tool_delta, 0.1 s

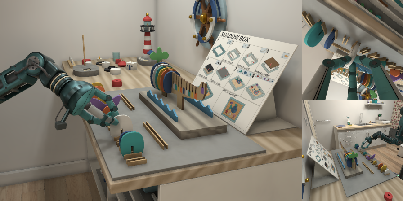R -110 333 834, 72 65 24, -32 0 95, 9, tips 0 -14 153, 11 6 153, -10 6 154. Base. Camera 406, 0 32 95, 100 0 0

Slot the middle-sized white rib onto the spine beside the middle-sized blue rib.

R500500500500500500491t500507497i493496496m508495495
